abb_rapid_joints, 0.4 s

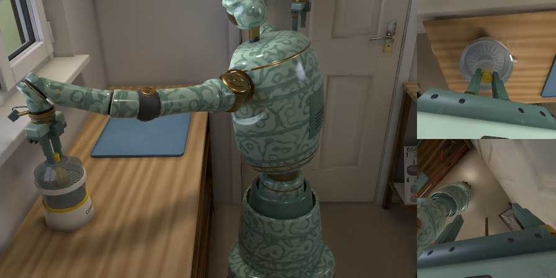R joints 133 17 48 122 6 123 -16, 114 -502 1104, 0 0 -100, 0 -100 0, 110. L joints 131 69 -100 38 136 -138 28, 448 693 1018, -2 -1 -100, 14 -99 1, 24. Torso joints 212. Base. Camera -457 1405 1651, 43 -76 -49, -88 -47 -5
T_ROB_R: MoveAbsJ [132.9,17.1,48.3,121.8,6.4,123.4,-15.7], vmax, fine, tool0;
T_ROB_R: g_MoveTo 110.0;
T_ROB_L: MoveAbsJ [130.7,69.1,-99.8,38.4,136.4,-138.0,28.2], vmax, fine, tool0;
T_ROB_L: g_MoveTo 23.9;
Set_torso [211.8];
Set_base [0.0,0.0,0.0];

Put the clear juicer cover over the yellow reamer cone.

T_ROB_L: MoveAbsJ [129.0,70.4,-99.4,40.5,135.4,-135.5,27.4], vmax, fine, tool0;
T_ROB_L: g_MoveTo 19.2;
Set_base [0.0,0.1,0.0];
